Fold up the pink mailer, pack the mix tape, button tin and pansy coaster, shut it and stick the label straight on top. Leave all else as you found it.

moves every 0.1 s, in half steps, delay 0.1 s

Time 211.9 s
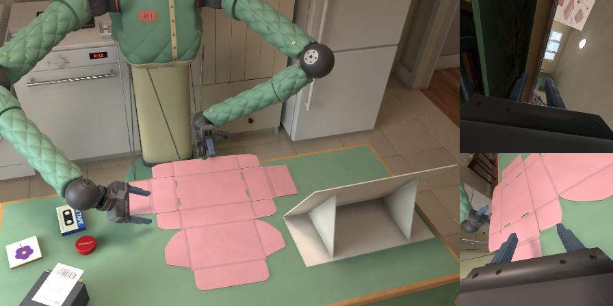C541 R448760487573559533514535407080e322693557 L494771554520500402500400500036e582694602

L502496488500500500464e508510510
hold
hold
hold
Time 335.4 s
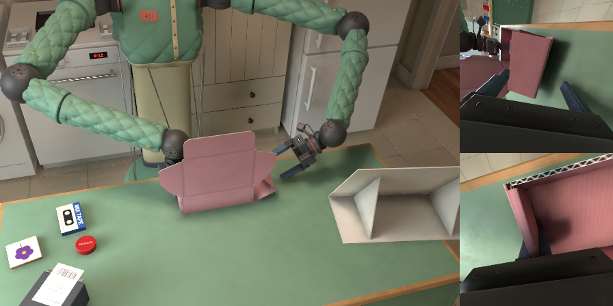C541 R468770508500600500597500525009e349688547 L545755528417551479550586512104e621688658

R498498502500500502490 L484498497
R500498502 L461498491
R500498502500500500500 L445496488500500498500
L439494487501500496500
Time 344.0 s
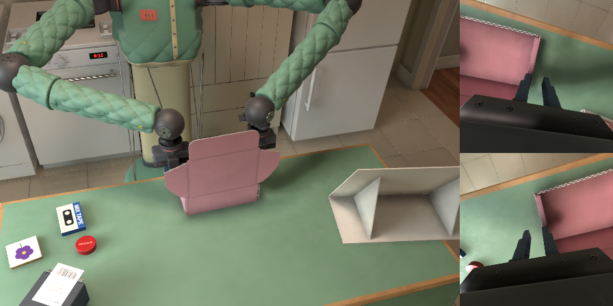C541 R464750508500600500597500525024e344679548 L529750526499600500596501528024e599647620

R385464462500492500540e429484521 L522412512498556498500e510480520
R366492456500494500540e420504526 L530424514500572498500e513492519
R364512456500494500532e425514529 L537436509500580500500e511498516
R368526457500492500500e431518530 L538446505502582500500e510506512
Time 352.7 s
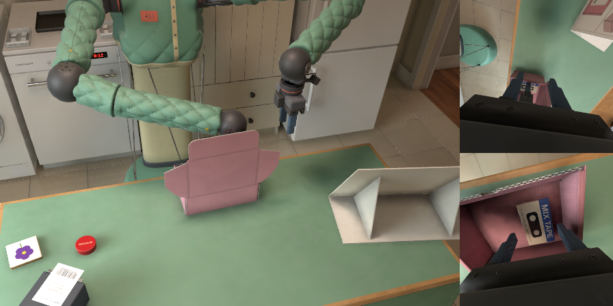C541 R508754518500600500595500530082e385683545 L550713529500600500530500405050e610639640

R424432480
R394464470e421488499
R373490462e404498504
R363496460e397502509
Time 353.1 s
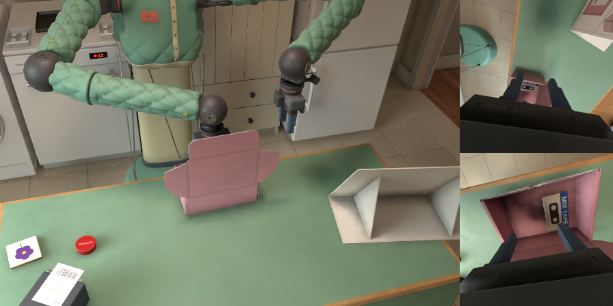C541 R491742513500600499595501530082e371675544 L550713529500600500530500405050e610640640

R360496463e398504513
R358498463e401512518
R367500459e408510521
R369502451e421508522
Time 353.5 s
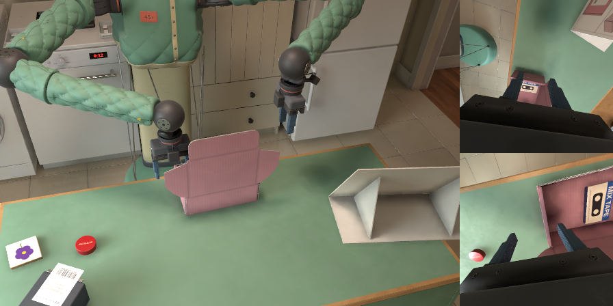C541 R461742504500600500595500530082e345674548 L550712529500600500530500405050e610640641

R378514436e439516519
R387518420e459516515 Le491508482
R395524409e478518508
R400526406e489522504 Le491512482
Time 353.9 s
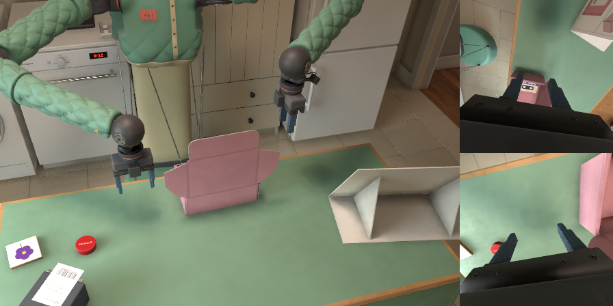C541 R436746489500600500595500530082e328675553 L550713529500600500530500405050e610639641

R406522405e500518500
R402528404e506528499
R402522402e518524493
R409524412e524522492
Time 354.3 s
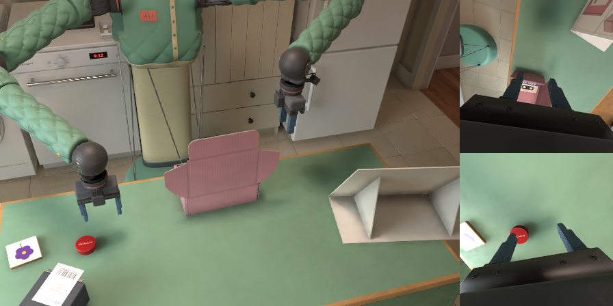C541 R415751467500600501595500530082e324679555 L550712529500600500530500405050e610640641

R443516446e524522492
R481500480e524510492
hold
hold
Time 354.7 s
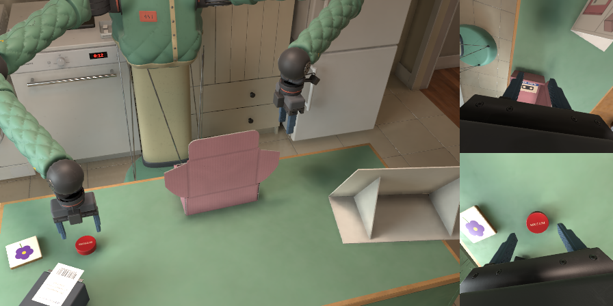C541 R405755457500600500595500530082e324680555 L550712529500600500530500405050e610640641

hold
hold
hold
R500500500
hold
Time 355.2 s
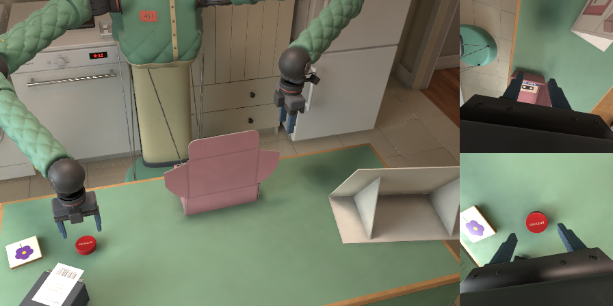C541 R405755457499600500595501530082e324680555 L550712529500600500530500405050e610640641

hold
R499496504
hold
R500518502
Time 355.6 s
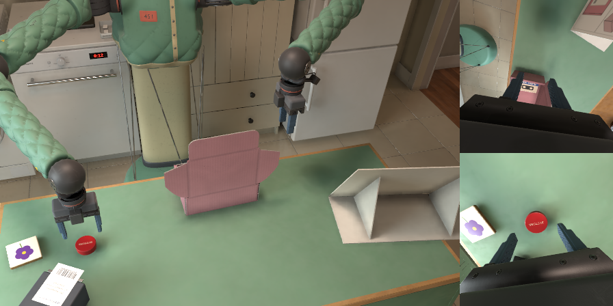C541 R406755457499600500595501530082e324680554 L550712529500600500530500405050e610640641

R500554502
R500576502
R498564502e530538493
R498540502e528524493
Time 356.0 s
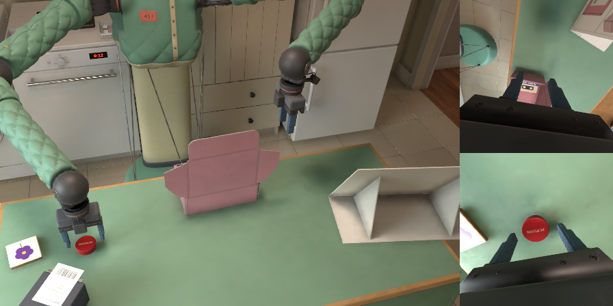C541 R406767457499600500595501530082e326686554 L550712529500600500530500405050e610640641

R498512502
R499500504
hold
R500496502500500500494
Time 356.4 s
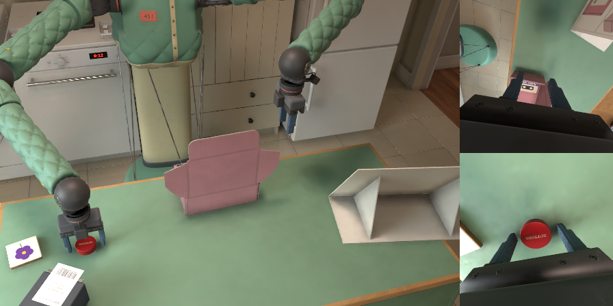C541 R406770457499600500595501530082e327687554 L550712529500600500530500405050e610639641

hold
R498498502
R497498504500500500494
R497496504500500500494
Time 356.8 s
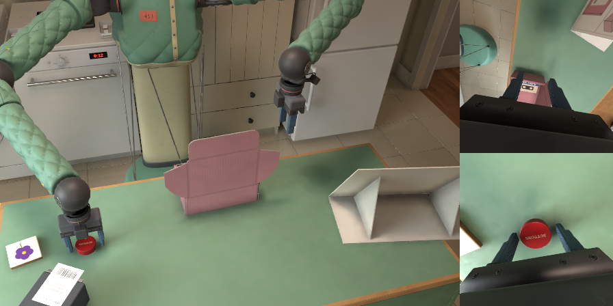C541 R406771457499600500595501530073e327687554 L550712529500600500530500405050e610639641

R500496502500500500494
R500496502500500500494
R500498502500500498494
R498498502500500498494
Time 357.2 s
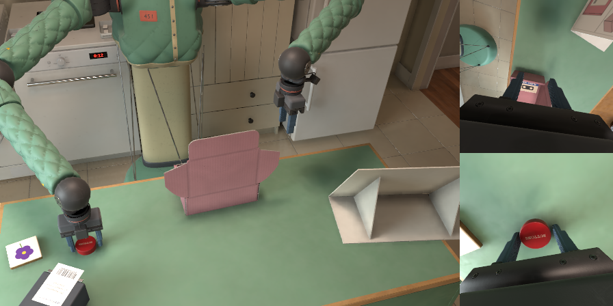C541 R406770457499600500595501530061e327687554 L550712529500600500530500405050e610639641

R498498502500500500494
R497496504500500500494
hold
hold
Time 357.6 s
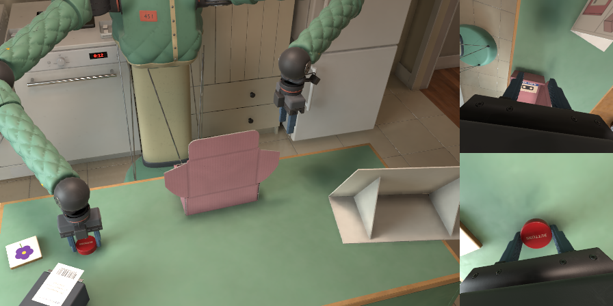C541 R406770457500600500595500530057e327688554 L550712529500600500530500405050e610639641

R500498502498500500494
hold
R498496502500500500500
hold
hold
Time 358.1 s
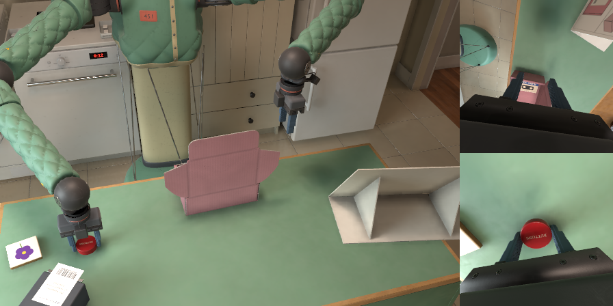C541 R406770457500600500595500530057e326688554 L550712529500600500530500405050e610639641

hold
hold
R497496504
hold
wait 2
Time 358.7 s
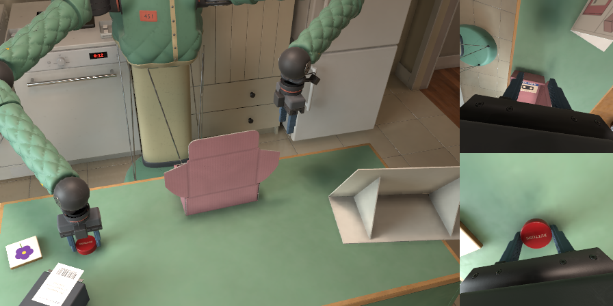C541 R406770457500600500595500530057e326688554 L550712529500600500530500405050e610639641

R501464504
R506432511
R524422533e510470492
R548432558
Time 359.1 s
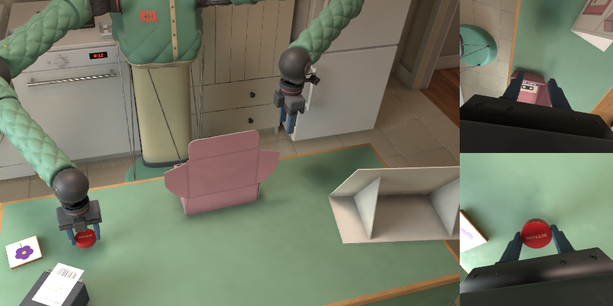C541 R407762459500600500595500530057e325685555 L550712529500600500530500405050e610639641

R567444578
R575452587
R580458593e520488492
R580458593e527484489
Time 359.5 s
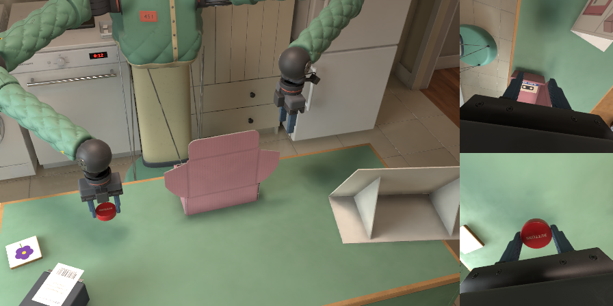C541 R421751475500600499595501530057e323679555 L550712529500600500530500405050e610640641

R582456595
R583458591
R593468581e557496478
R605478567e579496472
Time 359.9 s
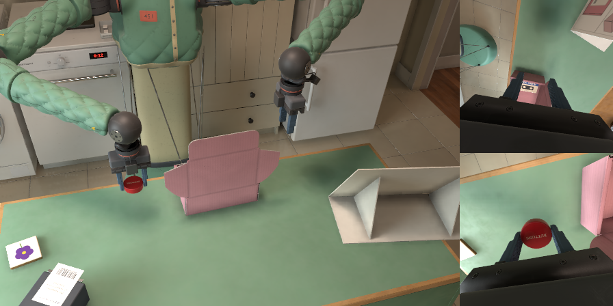C541 R440743495500600500595500530057e326675554 L550712529500600500530500405050e610640641

R614490552e600504468
R620496543e608508469
R621500539
R621498539
